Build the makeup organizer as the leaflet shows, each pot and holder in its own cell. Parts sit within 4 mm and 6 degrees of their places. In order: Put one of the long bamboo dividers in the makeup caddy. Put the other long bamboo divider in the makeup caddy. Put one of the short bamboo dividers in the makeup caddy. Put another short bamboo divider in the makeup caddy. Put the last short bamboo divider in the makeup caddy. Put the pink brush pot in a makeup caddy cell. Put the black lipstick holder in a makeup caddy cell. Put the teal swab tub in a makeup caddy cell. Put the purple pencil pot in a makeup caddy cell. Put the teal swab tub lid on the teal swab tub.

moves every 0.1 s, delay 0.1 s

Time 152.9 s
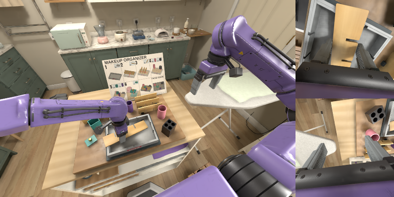C545 R562583344500600500407500463094e619566295 L464639317488599495449498586054e415544272

L500501500500500500490
L500500500500500500490
L500493500500500500490
L500483500
L500468500
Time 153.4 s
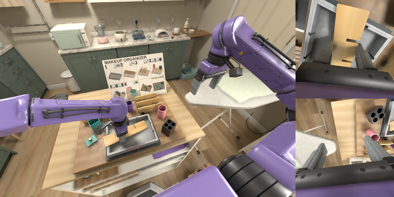C545 R562583344500600500407500463094e619566295 L464639317488599495449498586054e415544272

L500456500e497482485
L500449500e497480483
L500447500500501499500e496481483
L501453502501508496500e489489485
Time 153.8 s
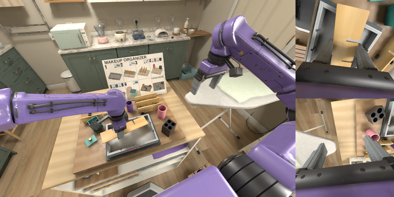C545 R562583344500600500407500463094e619566295 L464626317488599495449498586054e414538268

R498500500500500501495 L503462504502518491500
R491499498499500502500 L504473506504529486500
R480497495498500504490e496497506 L505481507506537482500
R463494490496500510500 L505486508510541481500
